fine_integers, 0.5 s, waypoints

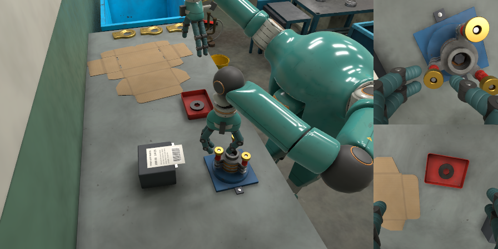R 400 -258 272, 0 0 -100, 0 100 0, 126, tips 0 -75 146, 12 74 147, -12 74 147. L 485 107 124, 1 0 -100, -80 59 -1, 36, tips 0 27 146, 12 -26 146, -12 -27 147. Base. Camera 778 530 715, -29 -66 -70, -91 42 -1
40001,-25842,27156,-20,-31410,-6,12610,0,-7490,14558,1151,7365,14673,-1152,7365,14673,48530,10668,12402,-14113,27990,-55,3599,0,2666,14557,1151,-2633,14623,-1152,-2654,14662,0,0,0

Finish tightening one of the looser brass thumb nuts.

40000,-25873,27169,-21,-31412,-7,12610,0,-7487,14559,1151,7360,14675,-1151,7361,14675,47879,11186,14445,-19618,24441,-43,3588,0,2661,14563,1152,-2698,14614,-1151,-2681,14655,1,5,-3
